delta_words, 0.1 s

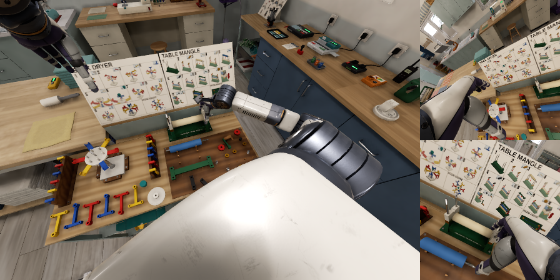R -36 550 511, -25 96 -8, -32 0 95, 61, tips 15 -5 124, 15 98 126, 6 43 74, -10 40 66, -22 39 59. L -317 214 334, 0 100 0, 63 0 -78, 96, tips 15 12 123, 21 -106 124, 4 -106 125, -13 -107 122, -28 -104 102. Base. Head -39 57. Camera 783, 0 84 54, 100 0 0

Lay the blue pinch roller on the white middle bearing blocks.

R left 33 down 43 near 19 tipaway 2 tipright 4 open 1t500499500i500501500m500500500r500500500l500500499 L away 1 B500500500 E500500
